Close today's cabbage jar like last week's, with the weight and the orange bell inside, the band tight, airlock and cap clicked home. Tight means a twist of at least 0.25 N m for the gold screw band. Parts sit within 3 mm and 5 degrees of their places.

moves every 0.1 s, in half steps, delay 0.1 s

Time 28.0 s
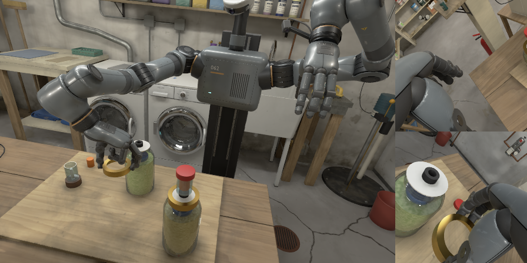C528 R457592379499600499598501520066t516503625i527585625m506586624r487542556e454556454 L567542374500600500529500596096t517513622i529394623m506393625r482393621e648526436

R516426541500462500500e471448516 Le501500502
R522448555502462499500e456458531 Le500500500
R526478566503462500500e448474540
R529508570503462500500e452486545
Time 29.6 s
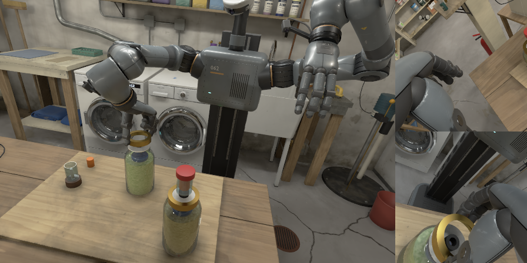C528 R465588401499600500558501581066t516503625i527585625m506586624r487542556e442540464 L567542374500600500529500596096t517513622i529394623m506393625r482393621e648525436

R500520500
R500518500
R500516500
R500512500
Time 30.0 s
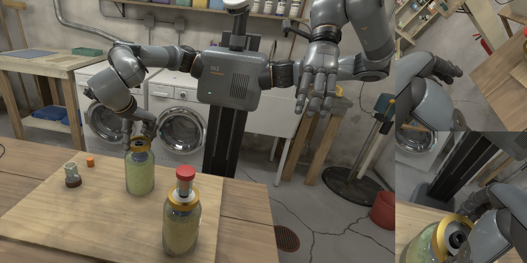C528 R465592401499600500558501581066t516503625i527585625m506586624r487542556e442541464 L567542374500600500529500596096t517513622i529394623m506393625r482393621e648526436

R501510502500506500500
R501508502500530500500t504535497r500501500
R500506500500560500500e473494530
R500506500500584500500
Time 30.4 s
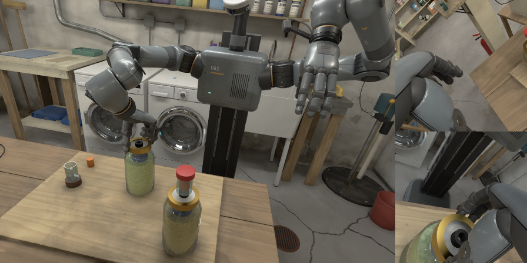C528 R466593401499600500570501571066t517502625i527584625m506585624r486543556e441542466 L567542374500600500529500596096t517513622i529394623m506393625r482393621e648526436

R500508500500598500500
R499508498500602500500
R500508497500604500500
R499508498500604500500
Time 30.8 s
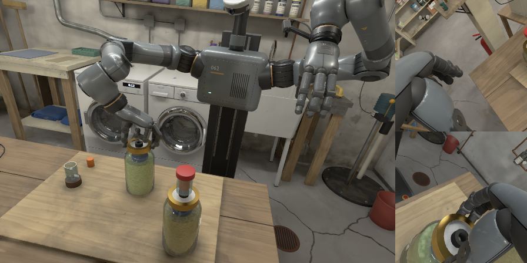C528 R466594401499600501600501507066t517502625i527584625m506585624r486543556e431540478 L567542374500600500529500596096t517513622i529394623m506393625r482393621e648525436

R497508497500602500500e472470583
R497508497500600500500
R496508498498598501500
R494508499498590501500
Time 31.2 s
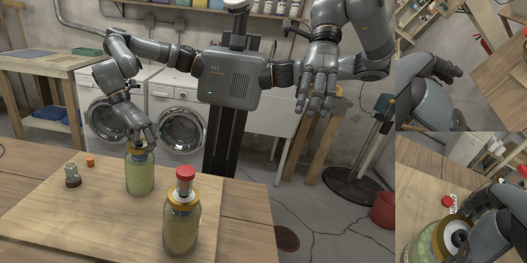C528 R467594400500600501571501430066t518502625i527584625m506585624r486543556e425533499 L568542374500600500529500596096t517513622i529394623m506393625r482393621e648525436

R494508499500582500500
R496508498502580499500
R496508498500582500500
R497508500500584500500e502496493
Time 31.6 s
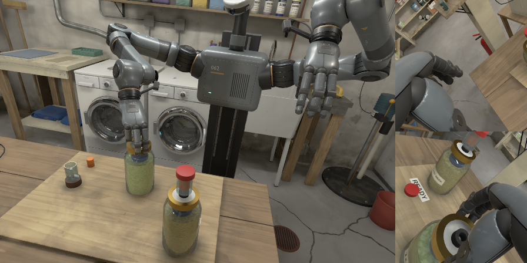C528 R466594399501600501517501402066t518502625i527584625m506585624r486543556e424531504 L567542374500600500529500596096t517513622i529394623m506393625r482393621e648525436

R496508501501590502500e505498475
R494508499501598502500t501535497e509504454
R494508499500602500500e513506437
R496508501500604500500e522506423
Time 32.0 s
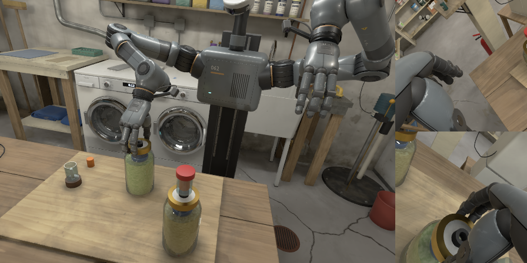C528 R466594399502600499449500414066t517502625i527584625m506585624r486543556e426531496 L567542374500600500529500596096t517513622i529394623m506393625r482393621e648525436

R494508502501604502500e529504416
R494508502503604500500e538508411
R494508502503604500500e542508416
R495508504503602500500e547504422
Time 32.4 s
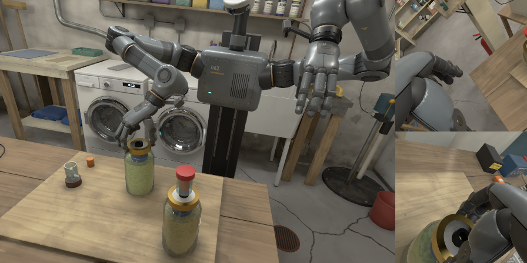C528 R465594399501600498406501466066t516502624i527584625m506585624r486543556e431532482 L568542374500600500529500596096t517513622i529394623m506393625r482393621e648525436

R497508505503604500500e556476430
R498508504503604500500e567448440
R498508504503590500500e563450453
R498508504502572499500m500483498e556458464
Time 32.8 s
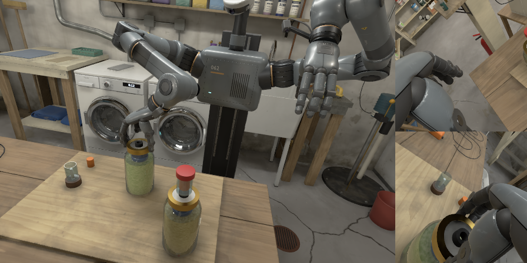C528 R465594400499600498411500546066t516502624i527584625m506585624r486543556e446524465 L568542374500600500529500596096t517513622i529394623m506393625r482393621e648525436

R498508504500554500500e556448477
R498506504500530500500e541460487
R498506501
hold
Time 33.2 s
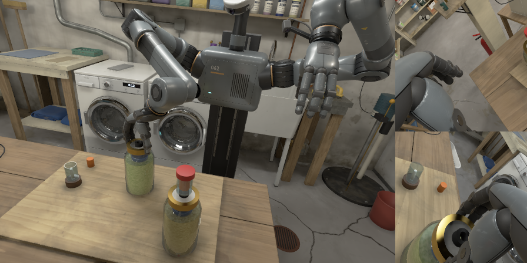C528 R465594400499600498426500567066t516502624i527584625m506585624r486543556e454516462 L568542374500600500529500596096t517513622i529394623m506393625r482393621e648525436

hold
R498504501t502523499i499488499m500489498
R498502501t500506501i500497500m500497500e506492501
Rt500499500i500501500m500501500e506490501
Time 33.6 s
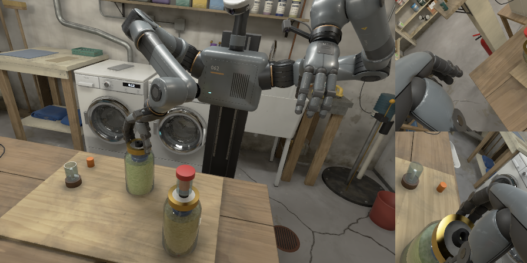C528 R464594400499600499426500567067t516501624i527584625m506585624r486543556e455516462 L567542374500600500529500596096t517513622i529394623m506393625r482393621e648525436

R500500500499496498500i500502500m500502500
R500500500499470498500t500499500i500502500m500502500e499482511
R500498500500440500500t500499501i500502500m500502500
R503496500500418500500t500493499i501509500m500509500r500499502
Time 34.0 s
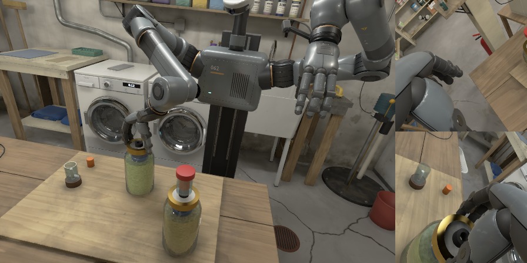C528 R464594400500600499412500548073t516498624i527586625m506587624r486543556e454512465 L567542373500600500529500596096t517513622i529394623m506393625r482393621e648525436

R503496500500404500500t500490498i501513500m500513500r500499505
R503498500500398500500t501493498r500499505
R503498500500398500500t500498500m500505500r500499505
R502500499499398498500t500502501r500499505
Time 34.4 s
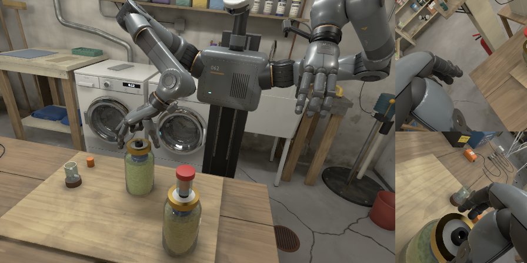C528 R465594400500600499401500485093t517490623i528599625m506599625r487542561e446510474 L567542374500600500529500596096t517513622i529394623m506393625r482393621e648525436

R500500500499398498500t500503501r500499505e445512581
R500500503500398500500t500504501
R501500502500398500500
R498502501500400497500
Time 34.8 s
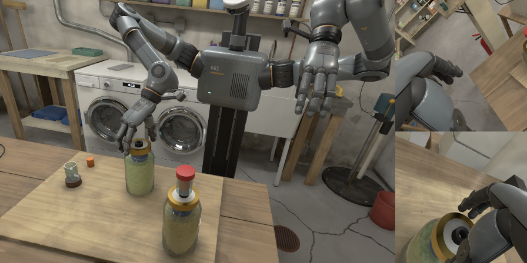C528 R466594400500600500449501414089t517494624i528599625m506600625r487541566e432514495 L567542374500600500529500596096t517513622i529394623m506393625r482393621e648525436

R497500500500402497500e477512560
R496500498499414498500
R496498498499428498500
R497498500502434499500
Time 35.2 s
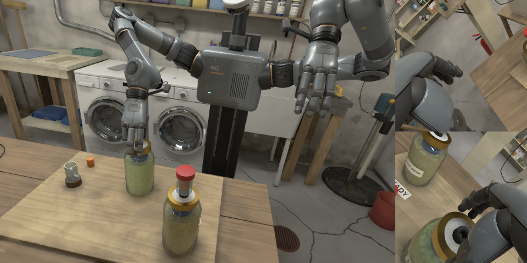C528 R466594401501600501512501401089t517494624i528599625m506600625r487541566e429516503 L567542374500600500529500596096t517513622i529394623m506393625r482393621e648525436

R499498498500436500500e498508494
R499500498500436500500e491526486
R498502501500436500500e486540483
R501502502500426500500e487550472
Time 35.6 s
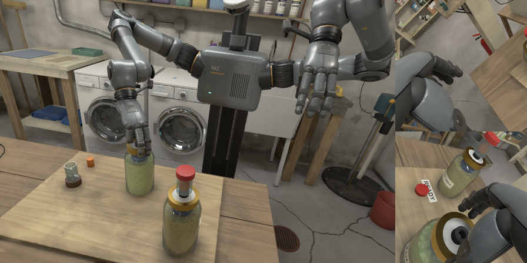C528 R466594400500600501552501415089t517494624i528599625m506600625r487541566e429519502 L567542374500600500529500596096t517513622i529394623m506393625r482393621e648525436

R498500501500414500500
R500500500502404499500
R503498500502400499500
R503500500500398500500
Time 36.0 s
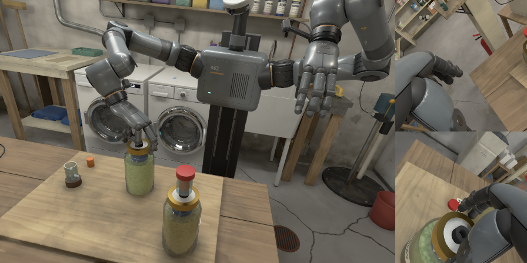C528 R465594401500600501594501465089t517494624i528599625m506600625r487541566e428528493 L567542374500600500529500596096t517513622i529394623m506393625r482393621e648525436

R500500500501396502500
R498502501501396502500e545524413
R498502501501396502500
R500500500503396503500e558504429
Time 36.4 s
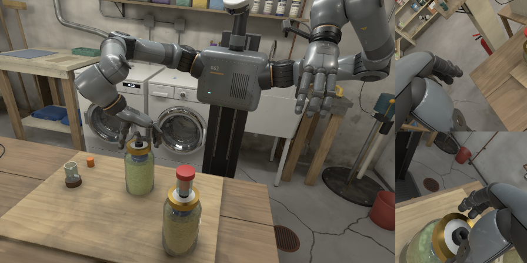C528 R465594401500600500591500541089t517494624i528599625m506600625r487541566e434535475 L567542374500600500529500596096t517513622i529394623m506393625r482393621e648525436

R500500500501398504500
R499498498501396504500e550498454
R497500500501396504500e548476463
R497498500499404506500e538462477
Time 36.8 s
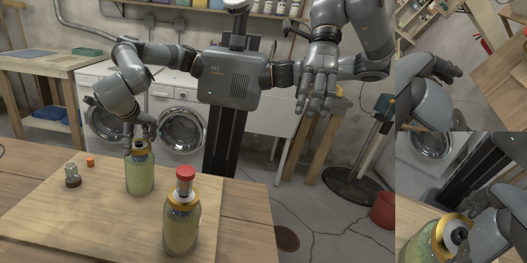C528 R466594400500600500527500596089t517494624i528599625m506600625r487541566e448535460 L567542374500600500529500596096t517513622i529394623m506393625r482393621e648525436

R497498500498416504500
R498498501500442503500e509484498
R498498501501474502500
hold
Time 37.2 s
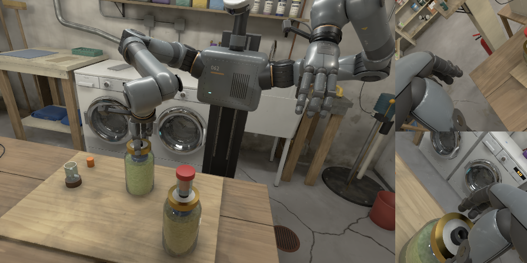C528 R465594400499600499483501599089t517494624i528599625m506600625r487541566e450531459 L567542374500600500529500596096t517513622i529394623m506393625r482393621e648525436

hold
hold
R499500498t500504500i499494500m500494500
R497500497t500510500i499489500m500489500
Rt500510500i499488500m500488500
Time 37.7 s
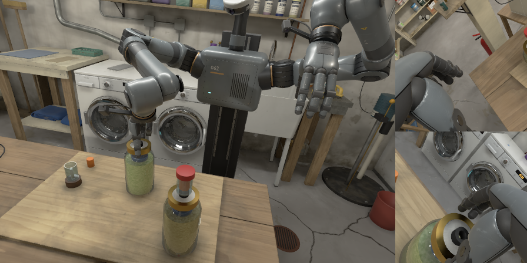C528 R465594400499600500484500599083t517497624i528596625m506597625r487541566e451531459 L567542374500600500529500596096t517513622i529394623m506393625r482393621e648525436

Rt500509499i499490500m500489500
Rt500502500i500499500m500499500
R500500500500504500500t501511500i500494500m500494499r500500499
R500502500500528500500t501526499i499488500m500488498r500500497
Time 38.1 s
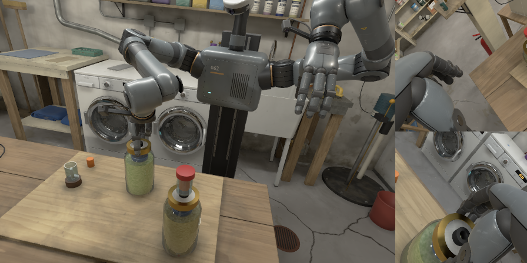C528 R465594400499600500484500599070t517503624i527588625m506589625r487541566e451531459 L567542374500600500529500596096t517513622i529394623m506393625r482393621e648525436

R500504500500558500500t502537496i499482499m500482497e498502501
R500504500499580498500r500500497
R501504502499594498500t503538494i498479498m500480496r500500497
R501506502500600500500e467498530
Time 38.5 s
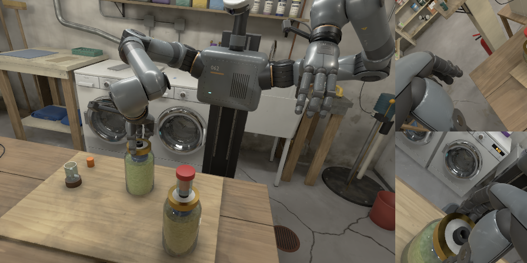C528 R465594400499600500530501595066t516505624i527588625m506589624r487541563e448532461 L567542374500600500529500596096t517513622i529394623m506393625r482393621e648525436

R502506499500600500500m500480497r500500497
R502504499499600498500r500500497e452486555
R500504500499600498500
R499506498499602498500r500501497e452476574
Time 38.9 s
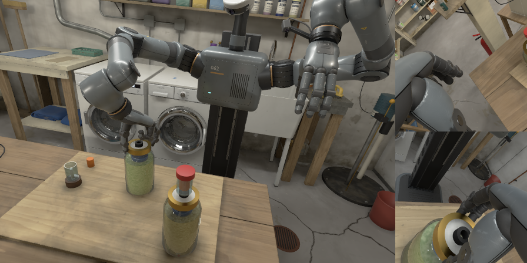C528 R465594401499600500588501548066t516505624i527587625m506588624r487541559e438529472 L567542374500600500529500596096t517513622i529394623m506393625r482393621e648525436

R500506497500600500500
R500506497498600501500
R499508498498600501500r500501499e474466581
R497508497498596501500e486462571
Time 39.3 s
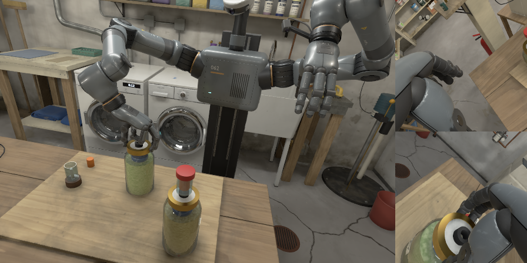C528 R466594401499600501597501474066t516505624i527587625m506588624r487542557e431522489 L567542374500600500529500596096t517513622i529394623m506393625r482393621e648525436

R496510498498590501500e496462561
R496510498498578501500e503462544
R496512498498564501500e510462528
R496512498500558500500
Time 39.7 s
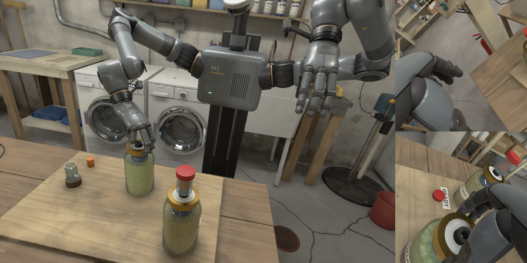C528 R466595400500600500567500425066t516505624i527587625m506588624r486542556e431516497 L568541374500600500529500596096t517513622i529394623m506393625r482393621e648525436

R496512498501556502500
R497512500501554502500e509480505
R498514501501550502500e489514509
R496514501500550500500e481534508
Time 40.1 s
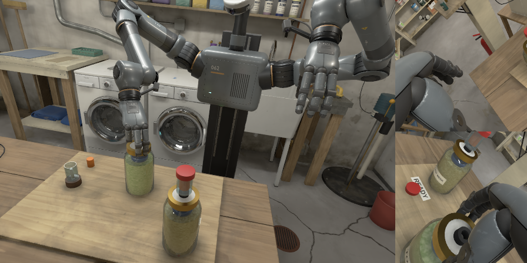C528 R466595400500600500525500403066t516505624i527587624m506588624r486543556e433510501 L568542374500600500529500596096t517513622i529394623m506393625r482393621e648525436

R496516501500558500500e479542499
R496516501501578502500e488534479
R494518499501596502500e506512454
R494520499501600502500e523494434
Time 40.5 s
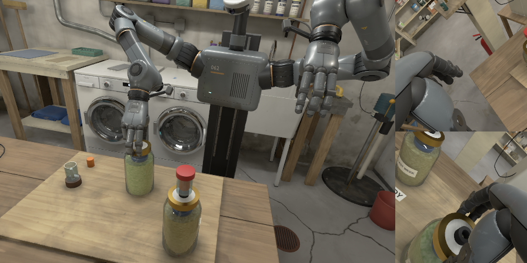C528 R466595400501600499474500404066t516505624i527587624m506588624r486542556e431515497 L568542374500600500529500596096t517513622i529394623m506393625r482393621e648525436

R496520501501600502500t505539494i499481499e536486421
R496522501503602500500e547486415
R494522502503598500500e551492417
R494524502503588500500t503538494e548498426
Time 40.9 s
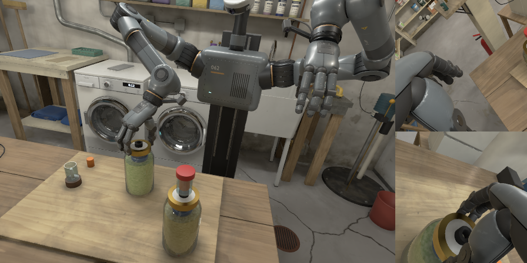C528 R466595399501600498420500440066t516505624i527587624m506587624r486542556e437513485 L568542374500600500529500596096t517513622i529394623m506393625r482393621e648525436

R496524501503578500500
R495526504504572502500
R495526504506564501500
R495526504504558499500e532508460
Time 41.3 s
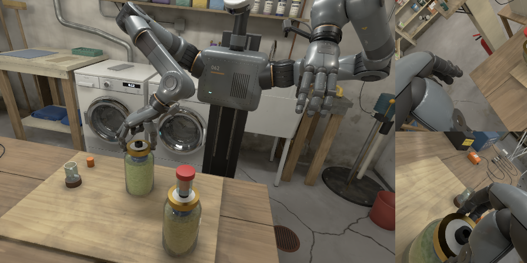C528 R465596399499600498400499503066t514504623i527586625m506588624r486542556e448513470 L568542374500600500529500596096t517513622i529394623m506393625r482393621e648525436

R497526505503546497500e530504470
R498524507504526499500
R501518507
hold
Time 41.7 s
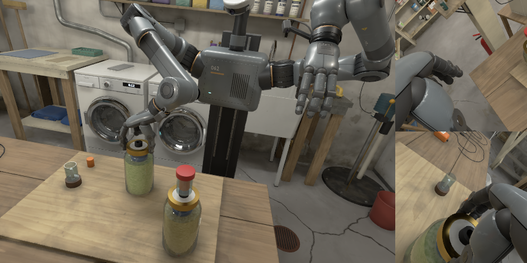C528 R465597399499600499404499529066t511505623i527586625m506588624r486542556e452513466 L568542374500600500529500596096t517513622i529394623m506393625r482393621e648526436

hold
hold
R501522504
R501524504502504499500
R499524506502522499500
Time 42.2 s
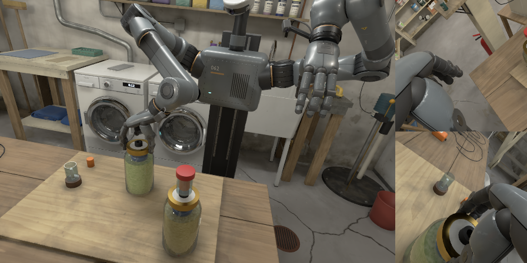C528 R465597399498600498404499529066t512505623i527586625m506588624r486542556e452513466 L567542374500600500529500596096t517513622i529394623m506393625r482393621e648526436

R499524506503538497500
R500524503503530497500
R501520502
hold
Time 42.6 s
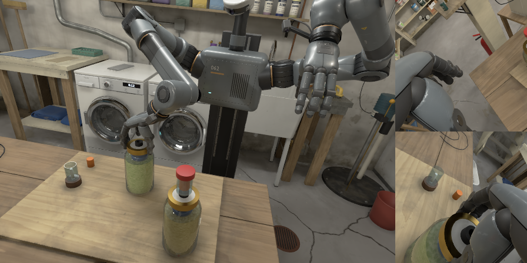C528 R464597400498600499411499546065t510505623i527585625m506589624r486542556e454515464 L567542374500600500529500596096t517513622i529394623m506393625r482393621e648526436

hold
R501510502t506528498i499486499m500484498
R501502502t502510500i500495500m500495500
Rt499500500i500501500m500501500
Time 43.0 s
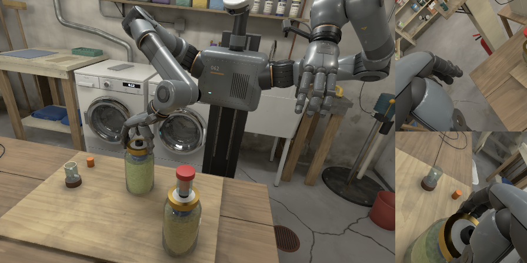C528 R464597400499600500411499546066t510505623i527586625m506589624r486542556e454515464 L567542374500600500529500596096t517513622i529394623m506393625r482393621e648526436

R501502502500496497500t500499500i500501500m500501500
R501500502499460498500t500498500i500502500m500501500
R501498502500426500500t500498500i500502500m500501500e471480537
R501498504500444500500t501495500i501506500m500505500r500499502
